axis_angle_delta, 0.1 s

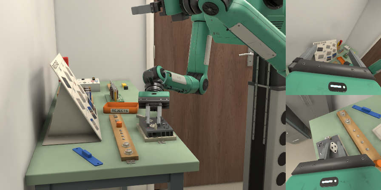R 530 87 51, 38 66 -65, 86 -51 0, 26. L 611 223 432, 34 -94 -7, -92 -35 18, 110. Base. Camera 1067 1077 388, -44 -87 -21, -89 45 -1

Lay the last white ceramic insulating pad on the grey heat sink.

right position: 0.1 0.0 -0.1; rotation: -0.66 0.75 -0.03 0.1; gripper: 4.1
left position: 0.0 0.0 0.0; rotation: 0.74 -0.67 0.00 0.1
base: 0.0 0.0 0.0
